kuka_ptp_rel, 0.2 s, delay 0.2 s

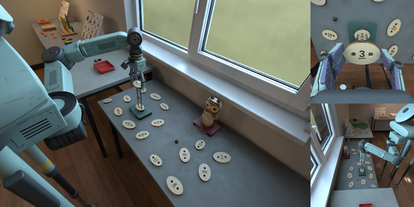R joints -72 102 73 110 72 102 148, 650 116 220, 0 0 -100, -16 -99 0, 76. Torso joints 608. Base. Camera 186 -438 697, 55 51 -66, 68 -73 1

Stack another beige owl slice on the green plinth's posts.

PTP_REL {A1 -5.50, A2 -4.70, A3 1.04, A4 8.21, A5 7.87, A6 -7.40, A7 -1.31}
GRIP(68.7)
